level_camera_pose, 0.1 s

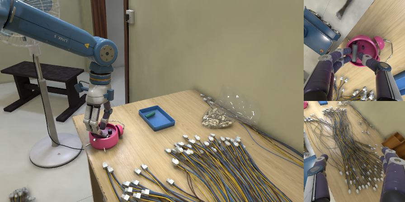R 340 194 -105, 14 68 72, 98 -17 -3, 126, tips 0 -75 146, 12 74 147, -12 74 147. L -143 394 528, -6 99 -13, 38 14 92, 14, tips 0 16 145, 12 -15 146, -12 -15 146. Camera 458, 2 48 87, 100 -5 0
R585549224514568572598483497126t500500500i500500500m500500500 L464598382494599487538514592014t500500500i500500500m500500500

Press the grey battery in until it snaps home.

R585549224514567572598483497126 L464596382489599491537513592015m500499500
